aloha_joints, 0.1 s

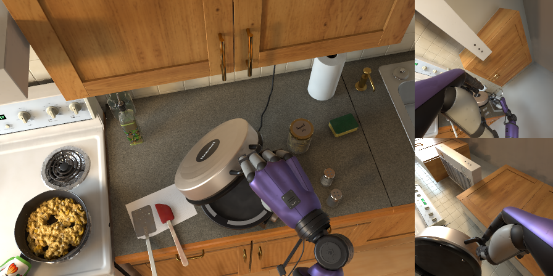R joints 22 26 32 85 86 -63 -74, 872 -693 389, 79 21 -57, 45 42 79, 0, tips 27 67 217, 29 97 218, 12 78 109, -18 75 98, -39 73 89. L joints 38 25 -17 131 72 -66 82, 582 14 671, -24 -96 -17, -97 23 4, 168, tips 26 18 216, 37 -182 218, 7 -183 219, -22 -184 213, -49 -181 180. Torso joints 744. Camera 359 -567 1533, 48 -2 -88, -16 -98 -7
[0.657, 0.436, -0.299, 2.291, 1.248, -1.147, 1.434, 1.00, 0.026, 0.018, 0.216, 0.037, -0.182, 0.218, 0.007, -0.183, 0.219, -0.022, -0.184, 0.213, -0.049, -0.181, 0.180, 0.389, 0.452, 0.563, 1.483, 1.503, -1.103, -1.293, 0.00, 0.027, 0.067, 0.217, 0.029, 0.097, 0.218, 0.012, 0.078, 0.109, -0.018, 0.075, 0.098, -0.039, 0.073, 0.089, 0.744]

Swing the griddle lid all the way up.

[0.657, 0.436, -0.299, 2.291, 1.249, -1.147, 1.434, 1.00, 0.026, 0.018, 0.216, 0.037, -0.182, 0.218, 0.007, -0.183, 0.219, -0.022, -0.184, 0.213, -0.049, -0.181, 0.180, 0.443, 0.435, 0.506, 1.498, 1.455, -1.062, -1.254, 0.00, 0.028, 0.084, 0.212, 0.031, 0.085, 0.214, 0.011, 0.078, 0.110, -0.018, 0.076, 0.097, -0.038, 0.073, 0.089, 0.744]
